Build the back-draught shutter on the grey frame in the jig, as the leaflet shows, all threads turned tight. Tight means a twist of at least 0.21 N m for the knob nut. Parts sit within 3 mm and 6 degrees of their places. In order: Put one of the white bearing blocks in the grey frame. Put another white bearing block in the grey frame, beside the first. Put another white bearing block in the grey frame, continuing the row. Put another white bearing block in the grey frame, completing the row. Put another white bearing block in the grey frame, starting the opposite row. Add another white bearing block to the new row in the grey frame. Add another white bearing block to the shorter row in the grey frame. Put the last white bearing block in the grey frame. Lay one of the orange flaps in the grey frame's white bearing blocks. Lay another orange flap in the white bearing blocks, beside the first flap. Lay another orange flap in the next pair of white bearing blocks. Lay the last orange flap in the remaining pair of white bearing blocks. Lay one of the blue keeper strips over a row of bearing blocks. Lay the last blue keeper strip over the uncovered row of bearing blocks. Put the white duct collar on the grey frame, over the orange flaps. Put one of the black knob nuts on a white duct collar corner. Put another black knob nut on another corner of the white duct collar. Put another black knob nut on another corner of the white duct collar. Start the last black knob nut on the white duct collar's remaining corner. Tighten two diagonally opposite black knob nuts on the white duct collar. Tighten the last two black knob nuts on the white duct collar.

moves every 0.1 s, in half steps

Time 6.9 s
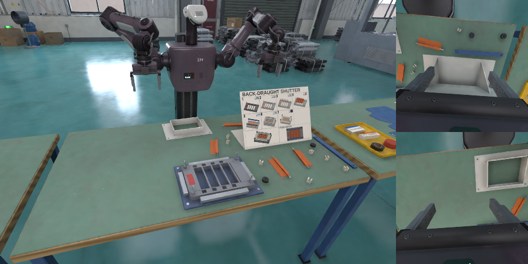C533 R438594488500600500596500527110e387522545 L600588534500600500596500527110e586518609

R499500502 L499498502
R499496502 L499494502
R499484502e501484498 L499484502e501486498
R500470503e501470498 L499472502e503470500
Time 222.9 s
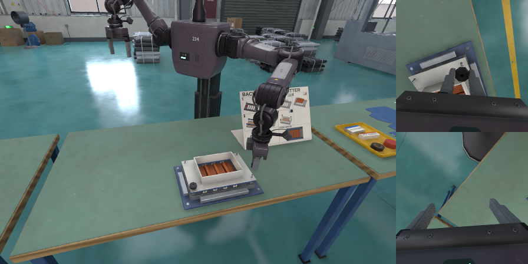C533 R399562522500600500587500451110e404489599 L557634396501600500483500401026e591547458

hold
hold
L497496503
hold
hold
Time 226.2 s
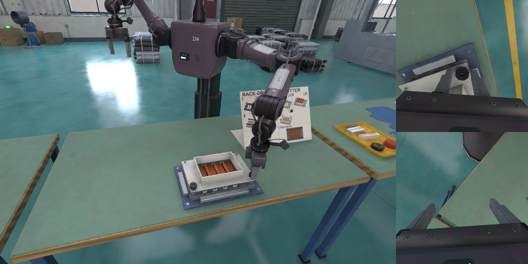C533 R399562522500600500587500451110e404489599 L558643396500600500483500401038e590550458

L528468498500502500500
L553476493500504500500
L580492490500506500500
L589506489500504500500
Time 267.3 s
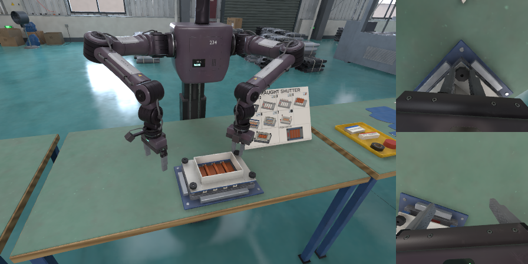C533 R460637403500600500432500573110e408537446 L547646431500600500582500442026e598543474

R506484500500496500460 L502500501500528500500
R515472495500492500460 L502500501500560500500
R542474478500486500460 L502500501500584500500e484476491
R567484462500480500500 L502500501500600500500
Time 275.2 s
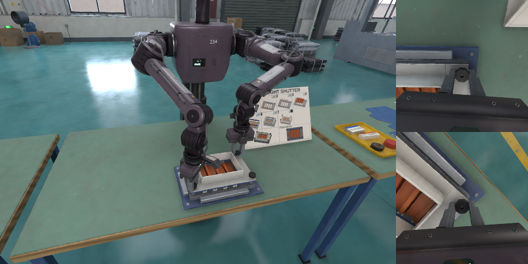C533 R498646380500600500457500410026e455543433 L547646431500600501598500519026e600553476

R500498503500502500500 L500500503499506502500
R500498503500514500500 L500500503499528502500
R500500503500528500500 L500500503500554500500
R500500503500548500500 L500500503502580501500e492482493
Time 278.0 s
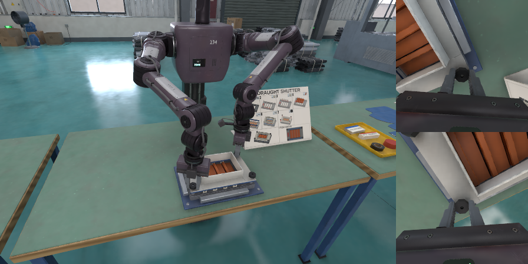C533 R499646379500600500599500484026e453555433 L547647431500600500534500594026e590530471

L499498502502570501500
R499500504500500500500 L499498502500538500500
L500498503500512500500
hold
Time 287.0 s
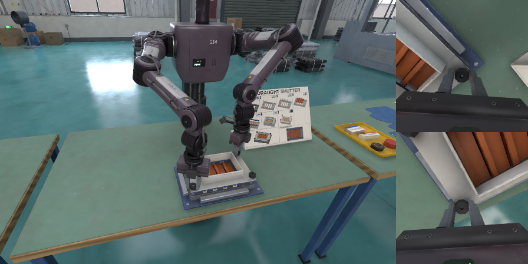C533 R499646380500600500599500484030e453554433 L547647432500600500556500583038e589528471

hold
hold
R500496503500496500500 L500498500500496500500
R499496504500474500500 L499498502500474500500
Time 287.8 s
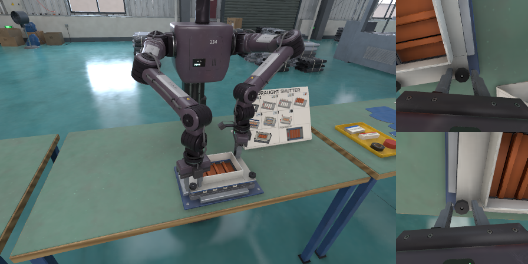C533 R499647380500600500586500551038e453552433 L547647431500600500490499599038e593534472

R500498503500392500500 L500500503500392500500
R500496503500390500500 L500500503500390500500
R499498504500390500500 L500498503501390498500
R497498503500392500500 L500498503501392498500
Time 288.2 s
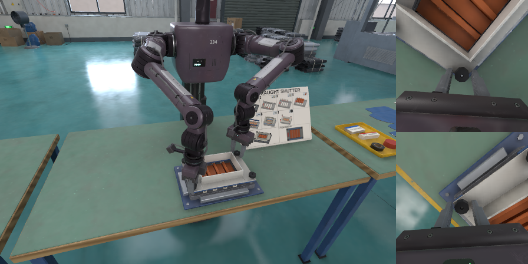C533 R499647380500600500520500598038e455546433 L547647431500600501419499559038e597541473

R497498503500392500500 L499500502498392499500
R500498503498392499500e511494499 L500500503498390499500
R500498506500390500500e510506501 L500498503500390500500
R497498503499390502500e510508501 L499498502500392500500e502522501
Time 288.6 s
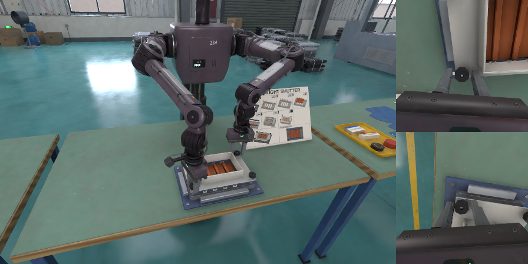C533 R498647380500600500441500581038e456544433 L547647432499600501402499480038e599548475

R499498502500392500500e513508500 L499498502501392498500
R499498502500392500500e513506500 L499498502501392498500
R499500504500392500500e507506501 L499502504498392499500e496512502
R499498504498390499500e506506500 L500500503498390499500e500502497
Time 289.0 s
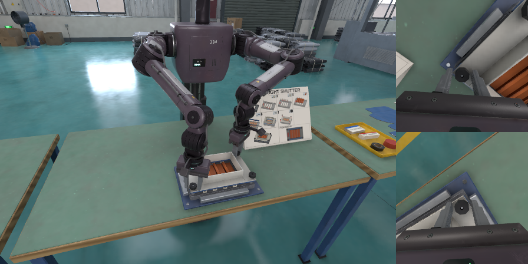C533 R499647380500600500401500511038e456544433 L547647431500600500449500414038e600551475

R499498504498390499500e506506502 L500498503500390500500e497500495
R500498503500392500500e511506502 L500498503501392498500e496504499
R500498503500392500500e513508500 L499498502501392498500e492498493
R500498503500390500500e511506499 L499498502500390500500
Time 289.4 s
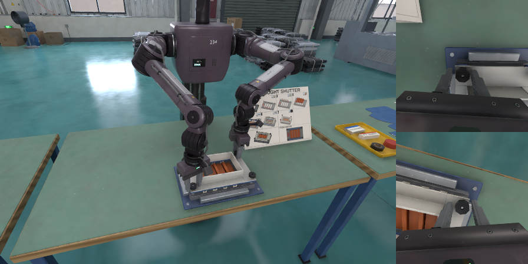C533 R499647380500600500425500434038e456544433 L547647431500600501529501404038e599551475

R497498503500390500500e510504501 L502498501498390499500e498502499
R499498504500392500500e510506501 L502500504500392500500e497500497
R499498504500392500500e510508501 L499498502500392500500e494496495
R497498503500390500500e510508501 L499498502500390500500e495502496
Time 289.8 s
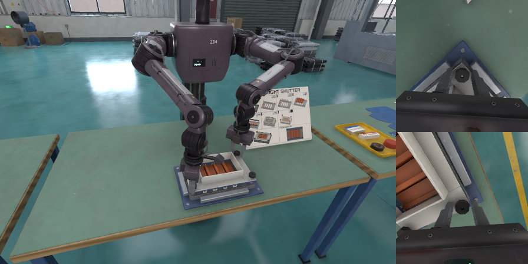C533 R499647380500600500499500400038e456544433 L547647431500600500590501457038e600551475

R499498502500394500500 L500498503500394500500
R500498503500410500500 L500498503501410498500
R502496504500432500500 L500500503501432498500
R499498504500462500500 L500500503500462500500
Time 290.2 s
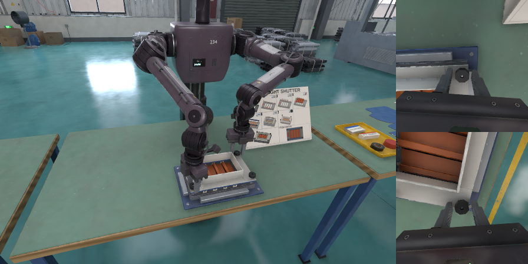C533 R499646380500600500557500418038e457541433 L547647431500600501599500517038e600554476

hold
hold
hold
R497498503500500500462 L500498503498500499462
hold
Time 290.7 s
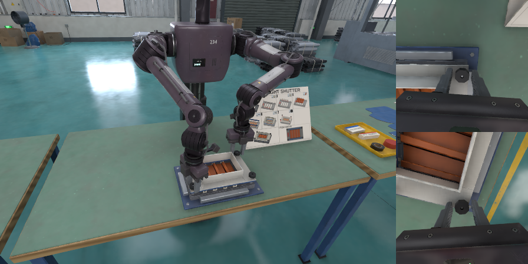C533 R499647380500600500558500419038e457541433 L547647431500600500598500519038e600555476

L500498503500500500500
hold
hold
hold
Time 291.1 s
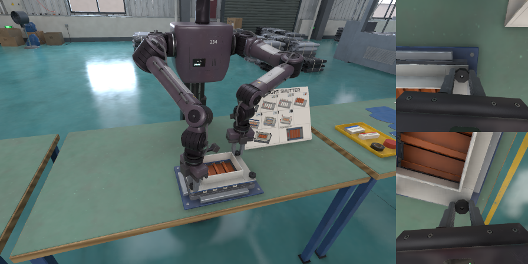C533 R499647380500600500559500419026e457541433 L547647431500600501598500519026e600555476

R499498504500516500500 L499498502500514500500
R499498504500542500500 L499498502500540500500e494488495
R499498504500568500500 L499498502499570502500
R499498504500592500500 L499498502499592502500
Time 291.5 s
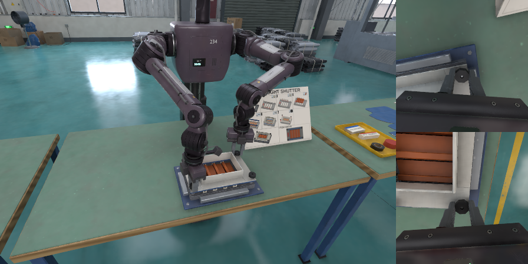C533 R499647380500600500532500405026e456542433 L547647431500600501599500489026e600553476

R499498504500606500500 L499498502500604503500e491474489
R499498504500608500500 L499498502500608503500
R500498503500608500500 L499498502500610503500
R500498503500608500500 L499498502502610501500e487476491
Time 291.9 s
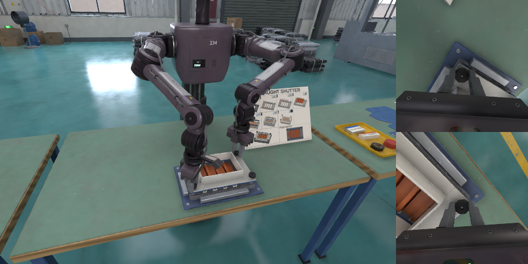C533 R499647380500600500453500412026e454548433 L547647431500600500561500420026e599547474

R499498504500608500500 L497498503502608501500
R499500504500608500500 L497498503502608501500e487470491
R499500504500610500500 L497498503502610501500
R499500504500610500500e511514502 L497498503502610501500
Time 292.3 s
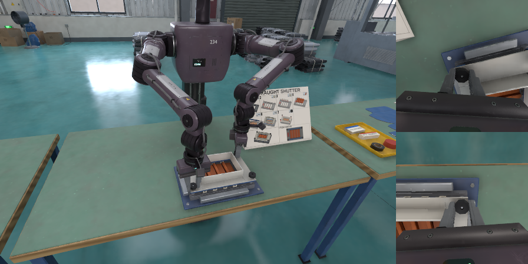C533 R499647380500600500403500476026e453553433 L547647431500600500482500402026e596540473

R499500504500608500500e514506499 L497498503502608501500
R499500504500608500500e514500499 L497498503502608501500
R499500504500610500500 L497498503502610501500
R499500504500608500500e514506499 L499498504502610501500
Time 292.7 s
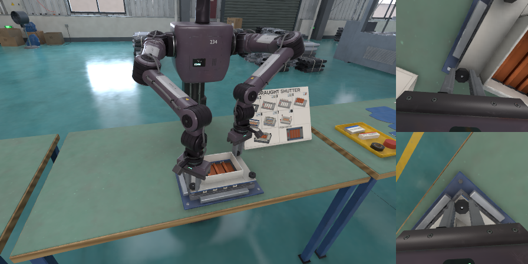C533 R499647380500600500417500556026e453553433 L547647431500600500415500448026e593534472

R499500504500608500500e513498500 L499498504502608501500e485486495
R499500504500608500500 L499498504502608501500e490496497
R499500504500610500500e511506502 L499498504502610501500e491500498
R499500504500610500500e514498502 L499498504503610500500e496504499
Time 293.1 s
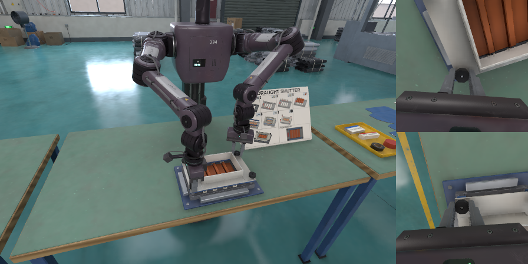C533 R499647380500600500485500599026e453553433 L547647431500600500404500528026e591531471

R499500504500608500500 L499498504503608500500e497506497
R499500504500610500500e513506500 L500498503502608501500e497504497
R499500504500610500500e516500500 L500498503500610500500e497506497
R499500504500608500500 L500498503500610500500e497504497
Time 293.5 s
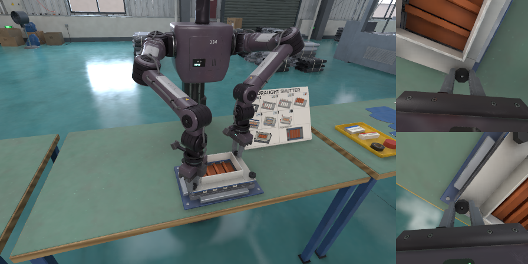C533 R499647379500600500563500577026e453553433 L547647431500600500456500590026e591532471

R499500504500608500500e511506502 L500498503500610500500e494502498
R499500504500610500500e513498500 L500498503500610500500e497506497
R499500504500600500500 L502498501500598500500
R499500504500582500500 L502498501500580500500
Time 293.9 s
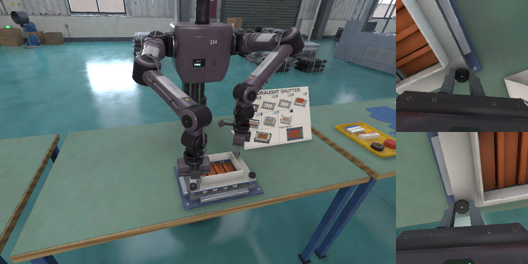C533 R499647379500600500600500508026e453554433 L547647431500600500534500594026e591531471

R499500504500554500500 L502498501500554500500
R499500504500524500500 L502498501500524500500
hold
hold
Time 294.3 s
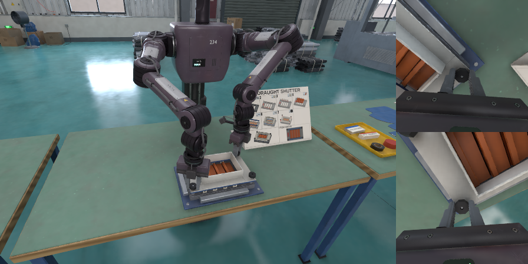C533 R499647379500600500599500483026e453555434 L547647432500600500556500583026e589529471

R499500504500498500512 L502498501500500500512
hold
hold
hold
hold
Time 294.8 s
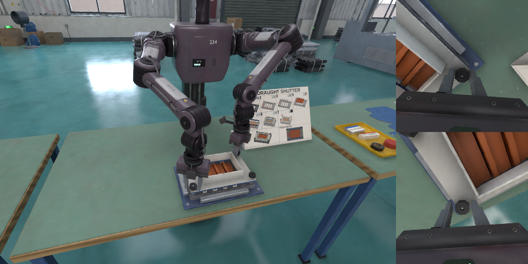C533 R498647380500600500599500483038e453555434 L547647431500600500556500583037e589529471

hold
R499496504500494500500 L499498504500494500500
R499496504500472500500 L499498504500472500500
R499498504500446500500e514486499 L500500503500446500500
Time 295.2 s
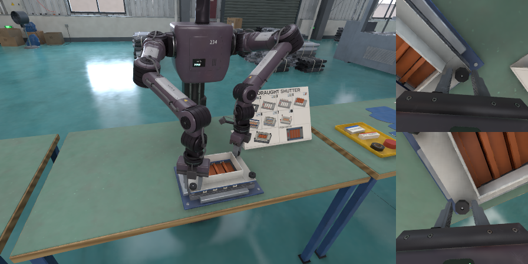C533 R498647380500600500600500493038e453555433 L547647431500600500548500588038e590530471

R500498503500420500500 L500500503500420500500
R500496503500400500500 L500500503500400500500
R499498504500392500500 L500500503500392500500
R499498504500392500500 L499498502500392500500
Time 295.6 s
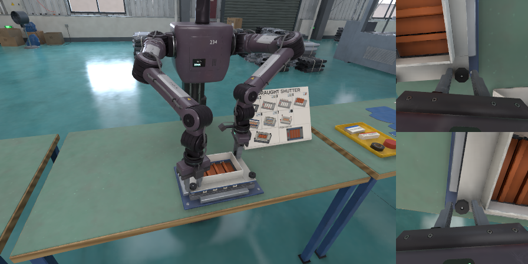C533 R499647379500600500580500559038e454551433 L547647431500600500480500598038e594536472

R499498504500392500500e517478502 L500498503501392498500
R500498503500390500500 L500500503501392498500
R500498503500390500500 L500500503498390499500
R499498504500392500500 L500498503498390499500
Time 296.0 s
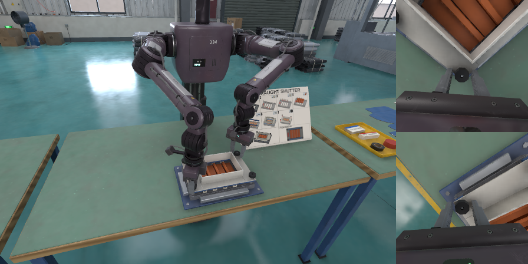C533 R499647379500600500509500600038e456545433 L547647431500600501414500550038e597543474

R499498504498392499500e507494501 L500498503500392500500
R499498504500392500500e510504501 L499500502500392500500
R497498503500392500500e510506501 L499500502500390500500e500524500
R500498503500390500500e511508502 L500498503501390498500
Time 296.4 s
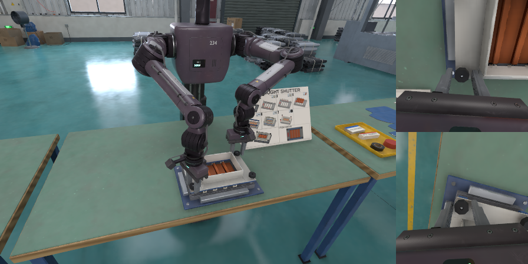C533 R499647380500600500433500574038e456544433 L547647431499600501405500470038e599549475

R500498503500392500500e511508499 L500496503500392497500
R499500504500392500500e507506501 L500500503498392499500e496512502
R497496503498390499500e503506500 L500500503500392500500
R497496503498390499500 L499498502500390500500e495496496
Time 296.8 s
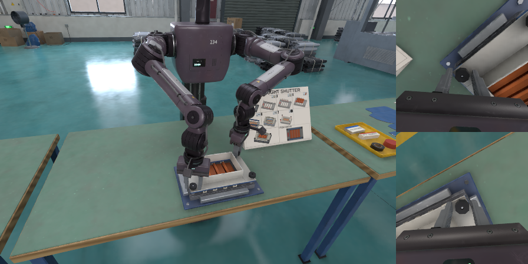C533 R499646379500600500400500500038e455544433 L547647431500600500458500409038e600552476

R499502504500392500500e511508502 L499502504501390498500
R500498503500392500500e514508502 L499496502498392499500e497496495
R500496503500392500500e513504498 L500496500498392499500
R499500504500390500500e510506501 L500500503500392500500e494502498
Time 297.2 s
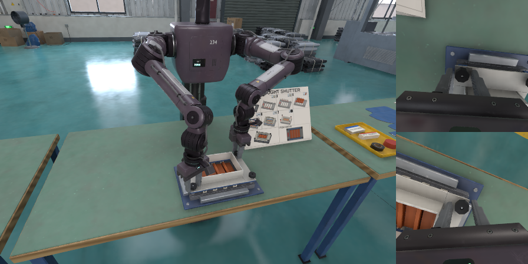C533 R499647380500600500432500426038e456544433 L547647431500600500539500408038e600552475

R500498503500390500500e513506500 L500498503500390500500
R499498504500392500500e508506499 L500498503500390500500e496504499
R499498504500392500500 L500500503500392500500e494496495
R499498502500394500500 L499498502500394500500
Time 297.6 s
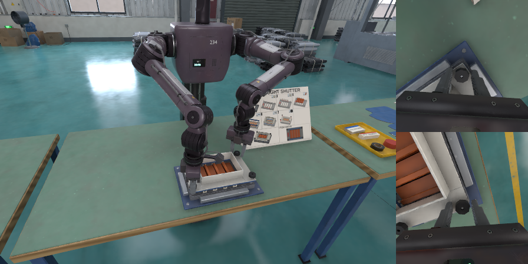C533 R499647380500600500509500400038e456543433 L547647431500600500594500467038e600551475

R500498503500410500500e516496500 L499498504500410500500
R499496504500432500500 L500498503500432500500
R496498505500462500500 L500500503500462500500
hold
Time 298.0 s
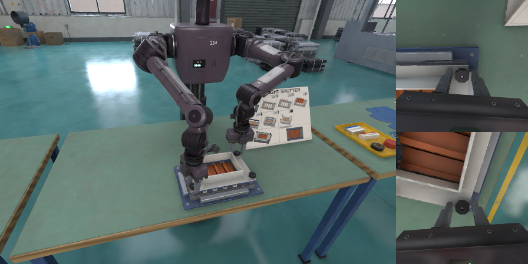C533 R499647380500600500558500418038e457541433 L547647432500600500598500518038e601555476

L500498503500498500500
R500500503500500500500
hold
R500498503500500500462 L500500500500500500462
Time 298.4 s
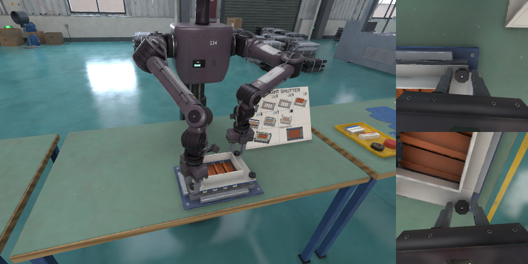C533 R499647380500600500558500419038e457541433 L547647432500600500598500519038e601555476

hold
hold
L499498504
hold
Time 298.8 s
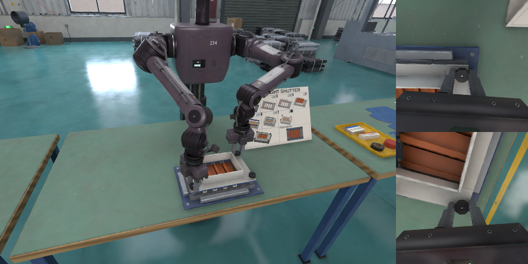C533 R499647380500600500558500419026e457541433 L547647431500600501598500520026e600555476

hold
R499498504500504500500 L499498504500506500500
R499498504500528500500 L499498504500530500500
R499498504500556500500 L499498504500560500500
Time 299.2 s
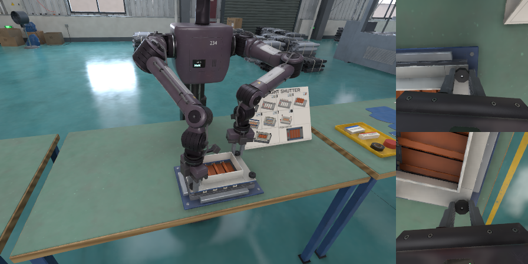C533 R499647380500600500551500414026e457541433 L547647431500600501600500510026e600555476

R499498504500582500500 L499498504500586500500e491478492
R499498504500600500500 L500498503500602500500
R499498504500606500500 L500498503500608500500
R499498504500608500500 L500498503500608500500e488476490
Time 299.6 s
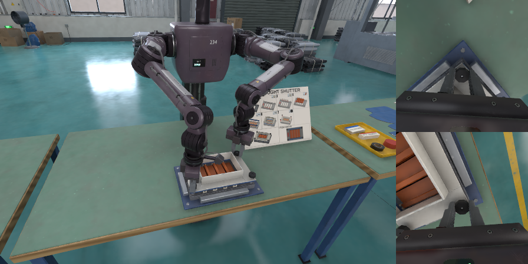C533 R499647380500600500482500402026e455546433 L547647431500600501581500441026e599550475

R499498504500610500500 L500498503499608502500
R499498504500610500500 L500498503500610503500e490472494
R499498504500608500500 L500498503502610501500
R499498504500608500500 L500498503500608500500
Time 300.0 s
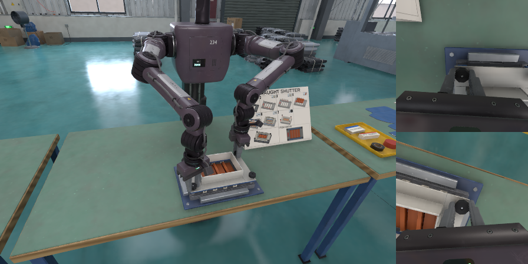C533 R499647380500600500415500447026e453551433 L547647431500600500510500401026e597543474

R499498504500608500500 L500498503502608501500e484470491
R499498504500608500500e513512500 L500498503502610501500
R499498504500610500500e514504499 L500498503500610500500
R499498504500610500500e510504501 L500498503500610500500
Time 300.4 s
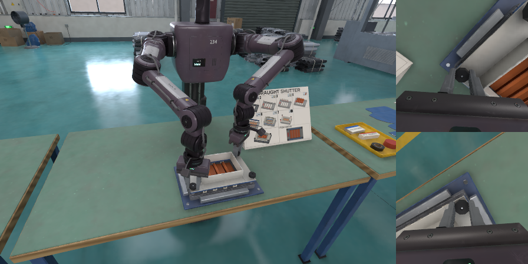C533 R499647379500600500404500527026e453553433 L547647431500600500433500425026e594536472

R499498504500608500500e514504499 L500498503502608501500
R499498504500608500500e516502500 L500498503502608501500e484484497
R499498504500610500500e514504502 L500498503500610500500e490492499
R499498504500610500500e513504500 L500498503500606500500e494502498
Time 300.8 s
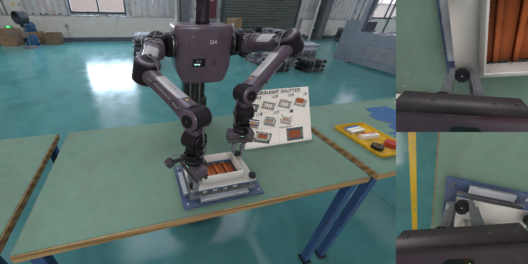C533 R499647380500600500456500590026e453553433 L547647431500600500400500499026e591532471

R499498504500608500500e513502500 L499498502502592501500
R499498504500610500500e514504502 L499498502502576501500e496504499
R499498504500610500500e511504502 L499498502500562500500
R499498504500610500500e513504500 L499498502500554500500e497502497
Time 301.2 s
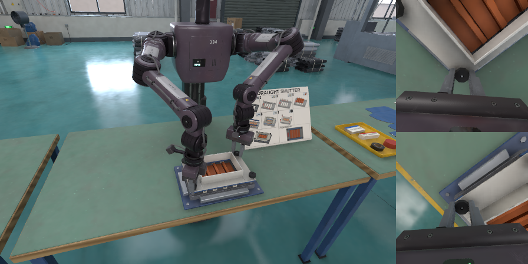C533 R499647380500600500537500593026e453553433 L547647431500600500417500556026e591531471

R499498504500608500500e511504502 L499498502502550501500
R499498504500608500500e513504500 L499498502502550501500e501508498
R499498504500610500500e511504502 L499498502500550500500
R499498504500606500500 L500498503499546502500
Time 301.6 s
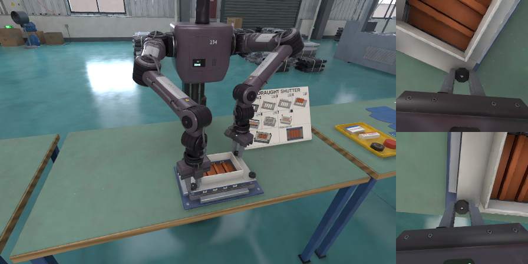C533 R499647380500600500593500535026e453554433 L547647431500600501443500582026e591532471

R499498504500590500500e510510503 L499498502499530502500
R499498504500570500500
R499498504500538500500 L500498503500506500500
R499498504500512500500
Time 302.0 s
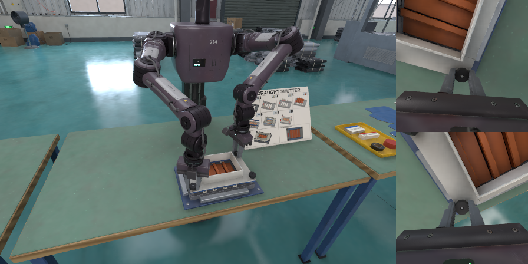C533 R498647380500600500599500485026e453555434 L547647431500600500453500588026e590531471

hold
hold
R499498504500500500512
hold
hold
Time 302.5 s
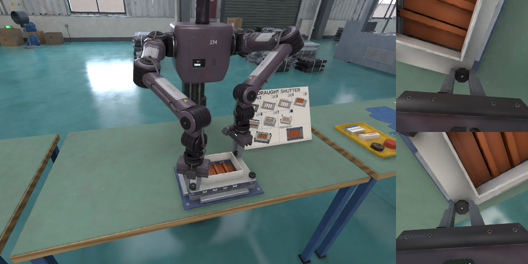C533 R498647380500600500599500483031e453555434 L547647431500600500454500589026e590531471

hold
hold
hold
R500498503500484500500
R500498503500458500500
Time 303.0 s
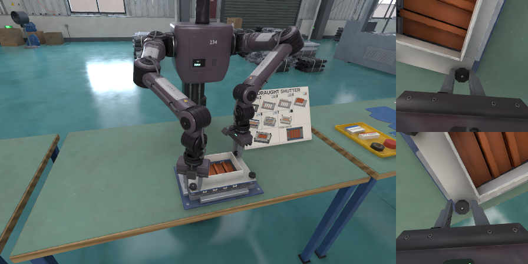C533 R498647380500600500599500488038e453555434 L547647431500600500454500589026e590531471

R499498504498432499500
R499498504498410499500
R499498504500396500500e517480499
R502498504500392500500
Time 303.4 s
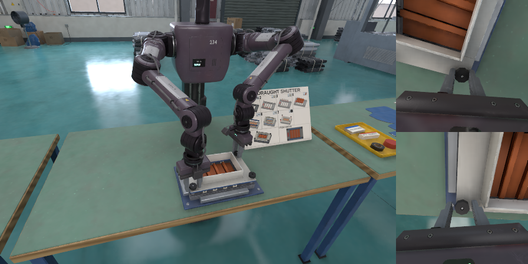C533 R498647380500600500586500550038e453552433 L547647431500600500454500589026e590530471

R499496504500390500500
R499498504500390500500
R499498504500392500500
R500498503499392502500e523478501
